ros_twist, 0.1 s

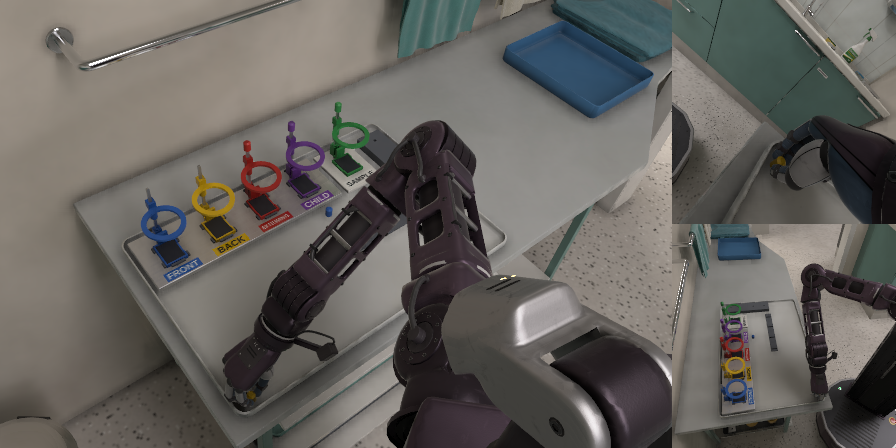R 306 -262 782, 0 0 -100, 70 71 0, 5, tips 13 31 104, 20 48 105, 5 48 105, -9 34 52, -18 33 47. Base. Camera 185 149 1684, 3 -65 -76, -99 -12 7

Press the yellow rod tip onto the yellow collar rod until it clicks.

twist: {linear: {x: 0.000, y: 0.000, z: 0.000}, angular: {x: 0.00, y: 0.00, z: 0.00}}
gripper: {position: 0.000}
thumb: {thumb_x: 0.000, thumb_y: 0.000, thumb_z: 0.000}
index: {index_x: 0.000, index_y: 0.000, index_z: 0.000}
middle: {middle_x: 0.000, middle_y: 0.000, middle_z: 0.000}
ring: {ring_x: 0.000, ring_y: 0.000, ring_z: 0.000}
little: {little_x: 0.007, little_y: 0.000, little_z: -0.010}
cmd_vel: {linear: {x: 0.000, y: 0.000}, angular: {z: 0.00}}
